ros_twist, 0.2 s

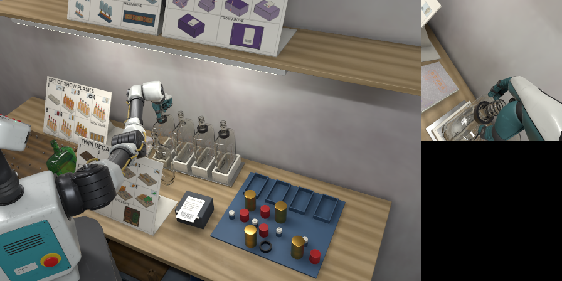R 652 -518 251, 0 0 -100, 91 -42 0, 57, tips 15 11 125, 24 83 125, 7 83 125, -10 40 66, -22 39 59. Base. Camera -814 -241 1328, 72 -24 -65, -38 -92 -8

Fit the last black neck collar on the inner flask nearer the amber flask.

twist: {linear: {x: -0.003, y: 0.003, z: 0.131}, angular: {x: 0.00, y: 0.00, z: 0.00}}
gripper: {position: 0.057}
thumb: {thumb_x: 0.000, thumb_y: 0.000, thumb_z: 0.000}
index: {index_x: 0.000, index_y: 0.000, index_z: 0.000}
middle: {middle_x: 0.000, middle_y: 0.000, middle_z: 0.000}
ring: {ring_x: 0.000, ring_y: 0.000, ring_z: 0.000}
little: {little_x: 0.000, little_y: 0.000, little_z: 0.000}
cmd_vel: {linear: {x: 0.000, y: 0.000}, angular: {z: 0.00}}
